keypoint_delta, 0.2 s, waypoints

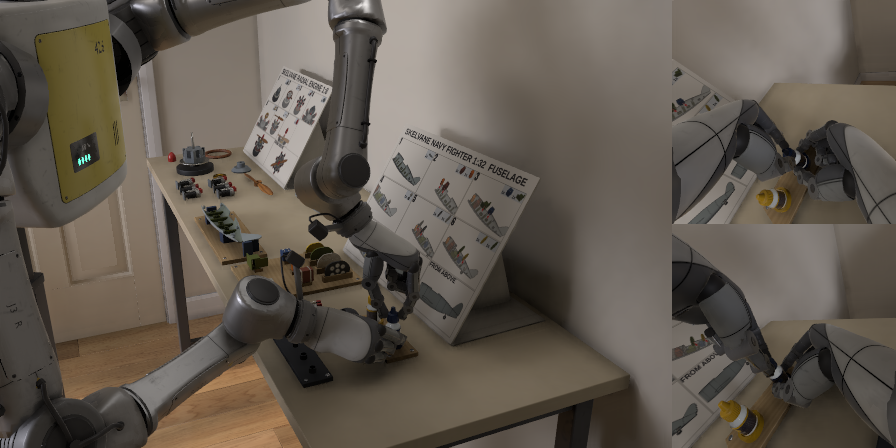R 78 569 947, 58 50 64, 74 0 -67, 8, tips 16 33 134, 18 67 135, 7 48 68, -11 46 60. L 82 528 953, 1 100 0, -99 1 16, 4, tips 16 -36 134, 17 -65 135, 7 -49 68, -11 -46 60. Base. Camera 597, -1 37 93, 100 2 0

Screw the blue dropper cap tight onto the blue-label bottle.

R500502500507501493494501504t502521493i503480492m500500500r500499501 L501501500504499500495499501t500497499i501502500m500500500r500500500 B500500500
